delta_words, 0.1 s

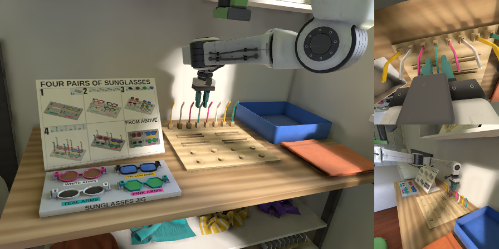R 100 374 1193, 0 100 3, 95 -1 33, 25. Base. Camera 508, 3 37 93, 100 -9 0

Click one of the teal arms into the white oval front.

R down 30 away 1 tipaway 0 B500500500
